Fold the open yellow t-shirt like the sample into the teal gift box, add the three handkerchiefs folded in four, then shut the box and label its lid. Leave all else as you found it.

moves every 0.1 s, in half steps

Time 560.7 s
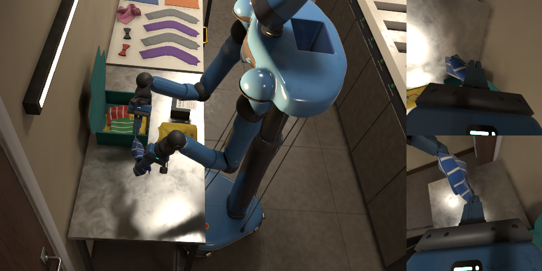C551 R467833504490571431401500515002e540826571 L477833464444583500417444500002e571835477

hold
hold
hold
hold
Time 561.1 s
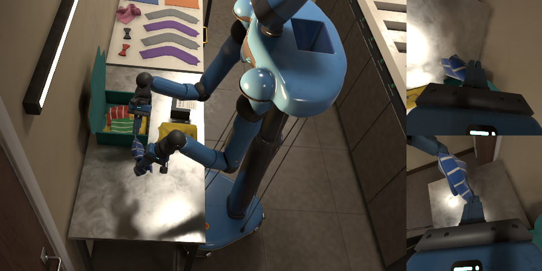C551 R467833504490571431401500515002e540826571 L477833464444583500417444500002e571835477

hold
hold
hold
hold
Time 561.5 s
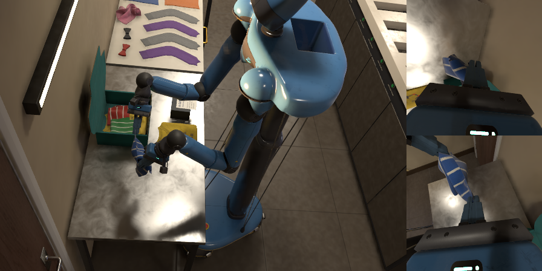C551 R467833504489571431401500515002e540826571 L477833464444583500417444500002e571835477

hold
hold
hold
hold
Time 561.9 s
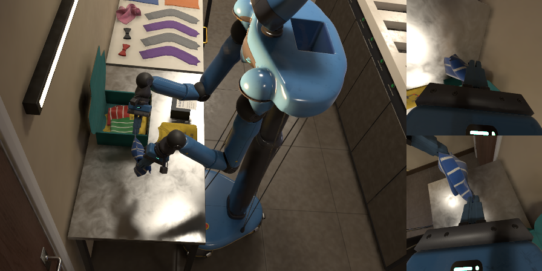C551 R467833504489571431401500515002e540826571 L477833464444583500417444500002e571835477

hold
hold
hold
hold
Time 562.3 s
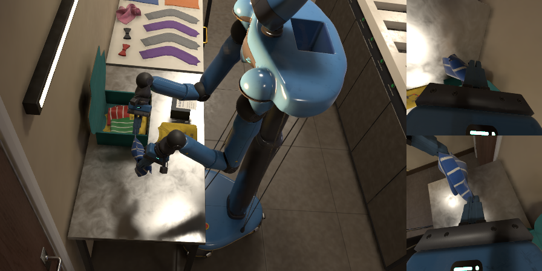C551 R467833504489571431401500515002e540826571 L477833464444583500417444500002e571835477

hold
hold
hold
R502496496 L500508502506502499500
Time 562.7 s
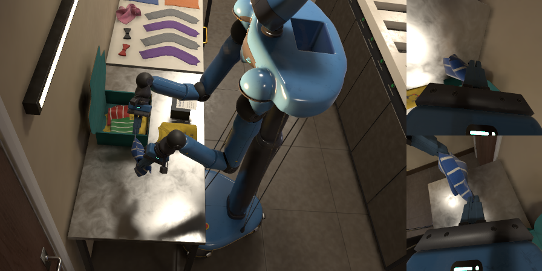C551 R467833504490571431401500515002e540826571 L477833464444583501417444500002e571835477

R503490492 L499518506510502497500
R505484488502502500500 L497528508516502495500
R507480487502504500500 L495538512523502494500
R507480487502504498500 L495540512525502494500
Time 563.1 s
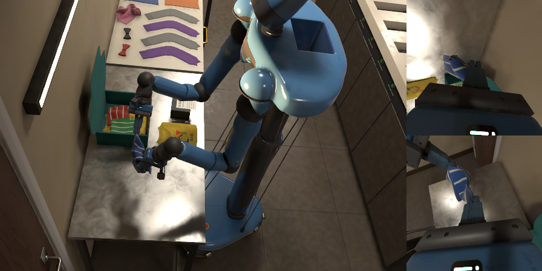C551 R469829502488572431401500517002e540826570 L476840466447584514415448494002e572835477

R507480487502504498500 L497540512525502494500
R507480487504504500500 L497540512525502494500
R507480487504504500500 L497540512522502496500
R507478487502504498500 L497538510522502496500
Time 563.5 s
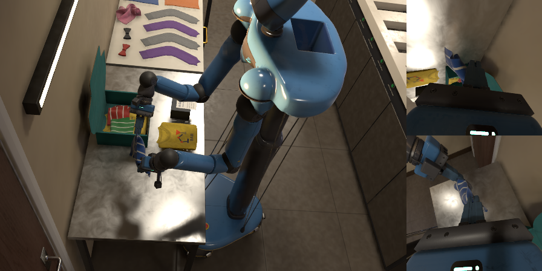C551 R470825499486574434402500520002e539825567 L476849469451582529413453486002e572835477

R507478489 L497538510523502494500
R505484488502502500500 L495530508518502496500
R503488492 L498522506512502497500
R502490498 L500512502506500497500
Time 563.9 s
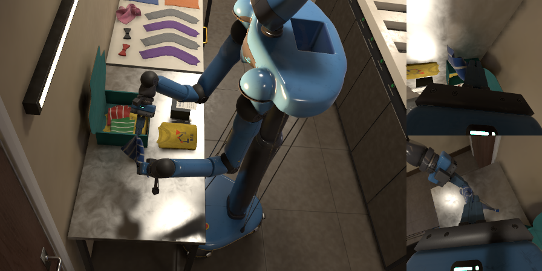C551 R471822496486575435402500521002e537824565 L475855470454579541411457482002e572835476

hold
L502502500
hold
hold
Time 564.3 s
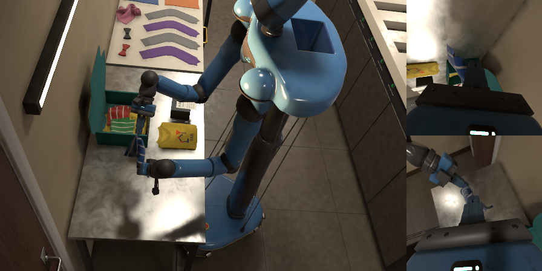C551 R471822496486575435402500521002e537824565 L475855470454579541411458481002e572835476

L500502500500500500528
hold
hold
hold
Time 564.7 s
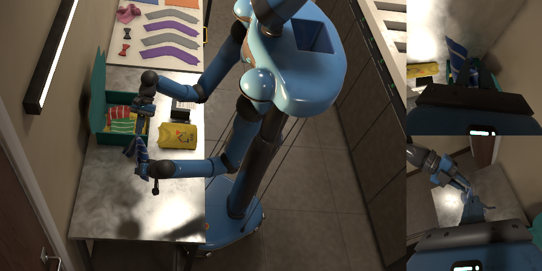C551 R471821496486574435402500521002e537824565 L475856470454579541411458481030e572835476

hold
hold
hold
hold
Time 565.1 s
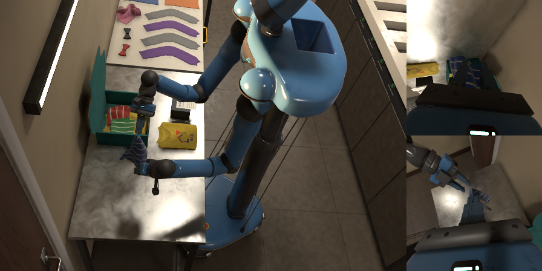C551 R471821497486574435402500521002e537824565 L475855470454579541411458481030e572835476

hold
hold
hold
hold
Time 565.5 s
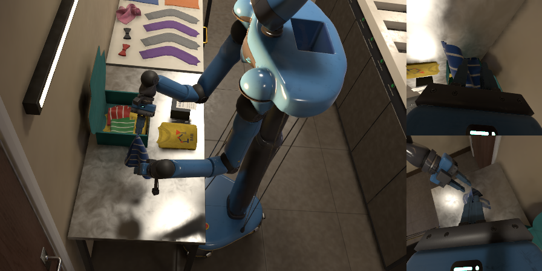C551 R471821497486574435402500521002e537824565 L475855470454579541411458481030e572835476

hold
hold
L501498492506500499500
L501498486514502495500
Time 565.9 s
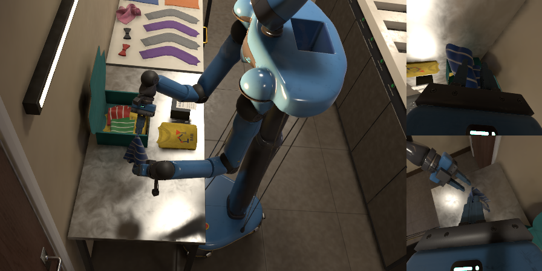C551 R471821497486574435402500521002e537824565 L475855469454578544411459480030e571835476

L502500480523502494500
L502502474529502492500
L502502472531504493500
L502502472531504493500
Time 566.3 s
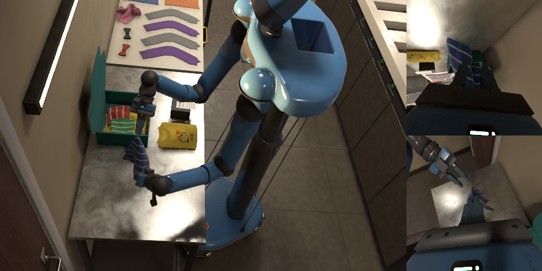C551 R471821497486574435402500521002e537824565 L475856464460568561409469474030e565834471

L504504472533502493500
L504506474533502493500
L504508476531504493500
L504514478531504493500
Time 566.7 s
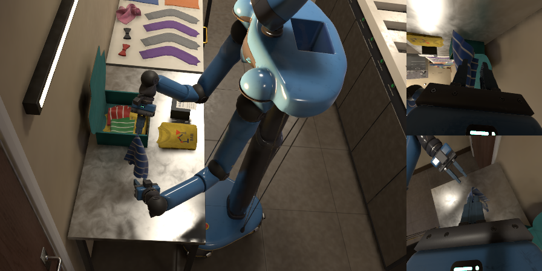C551 R471821497486574435402500521002e537824565 L476857458465553577406481470030e559832465

L506522478531502491500
L506532478531502491500
L508540479531504493500
L508544481529504492500
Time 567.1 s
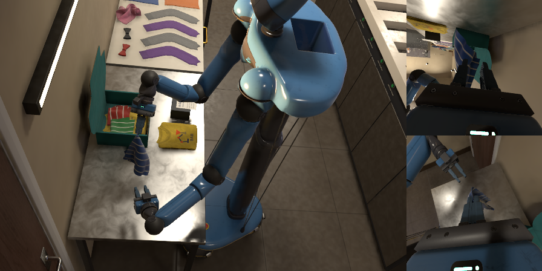C551 R471821497486574435402500521002e537824565 L478865454469535589405494469030e553830457

L507538485525502494500
L505530490516500495500
L502516496508500497500
hold
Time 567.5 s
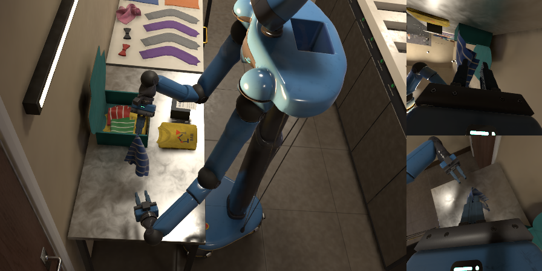C551 R471821496486574435402500521002e537824565 L478870452471525592405500470030e548826450

L502500500
hold
L500500500
hold
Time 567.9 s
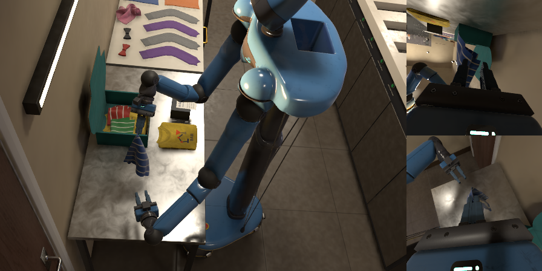C551 R471821497486574435402500521002e537824565 L478870452471526592405500470030e548826450

hold
hold
hold
hold
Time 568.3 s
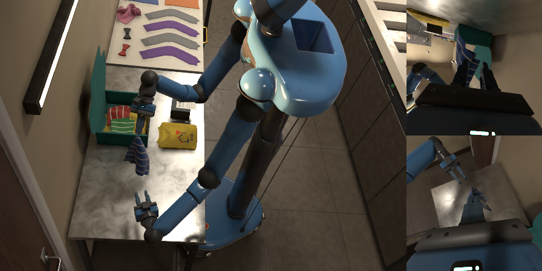C551 R471821497486574435402500521002e537824565 L478870452471526592405500470030e548826450

hold
hold
hold
hold
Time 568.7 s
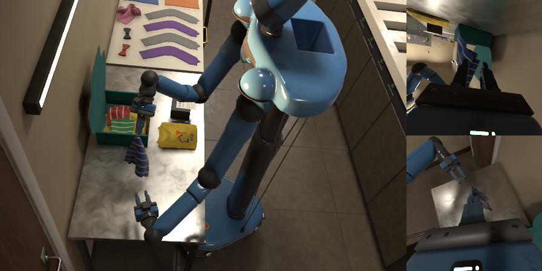C551 R471821497486574435402500521002e537824565 L478870452471526592405500470030e548826450

hold
hold
hold
hold
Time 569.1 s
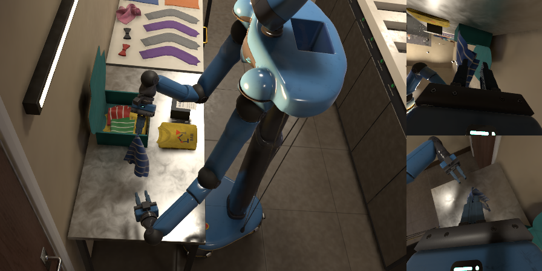C551 R471821497486574435402500521002e537824565 L478870452471526592405500470030e548826450

hold
hold
hold
hold
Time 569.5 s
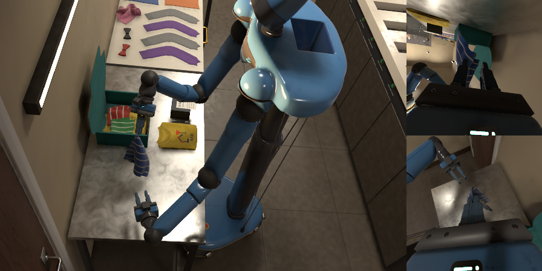C551 R471821497486574435402500521002e537824565 L478870452471526592405500470030e548826450

hold
hold
R500500500504496504500
R500500500505490510500
R500500500509484517500
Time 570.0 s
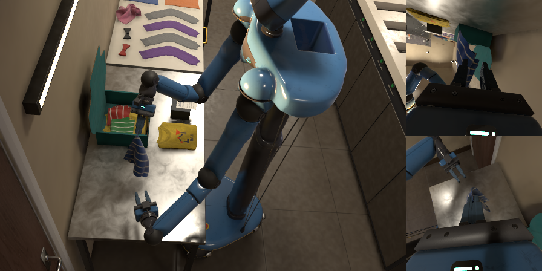C551 R471822497485575436402496518002e537824565 L478870452471526592405500470030e548826450

R500500500510478521500
R498500500512476525500
R498500502512476525500
R498500502512476523500
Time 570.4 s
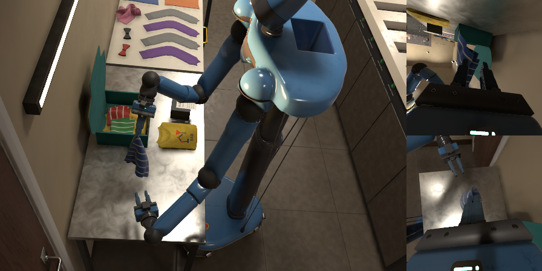C551 R471822497482578440403477499002e537823564 L478870452471526592405500470030e548826450

R498500500512476523500
R498500500512476525500
R500500500512476525500
R500500500512478523500
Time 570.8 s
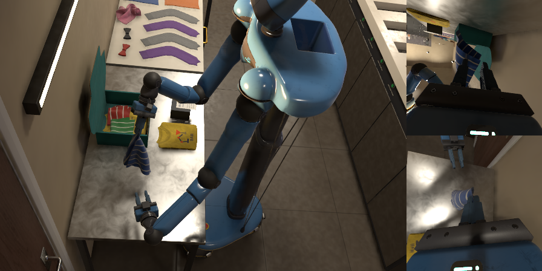C551 R470822497479579443410461479002e538823563 L478870452471526592405500470030e548826450

R498500500512478523500
R498500500512476523500
R498500500514474521500
R498500498514474519500
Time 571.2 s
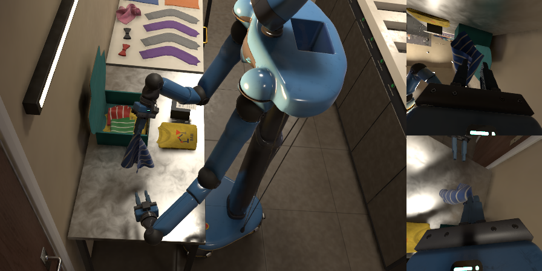C551 R470822497475581447424449459002e538823562 L478870452471526592405500470030e548826450

R498502498514474519500
R500502498514474519500
R500500500514474519500
R498500498514474519500
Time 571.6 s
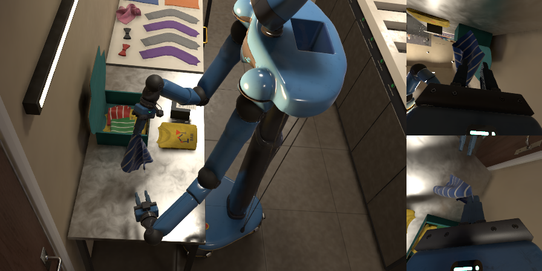C551 R469822496473583451442445440002e538823560 L478870452471526592405500470030e548826450

R498500498514474519500
R498500498514474519500
R498500498514474519500
R498500498514474519500
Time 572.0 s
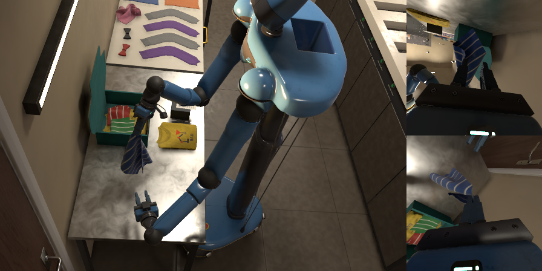C551 R469823496470584454464446424002e538822559 L478870452471526592405500470030e548826450

R498500498514474519500
R498498498515472517500
R498498498515472517500
R498500498515472517500
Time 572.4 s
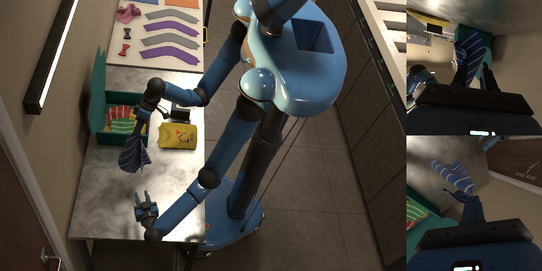C551 R468823495468584457489452413002e538822558 L478870452471526592405500470030e548826450

R498500498515472515500
R498500498515472515500
R498500500515472515500
R500500500513470515500
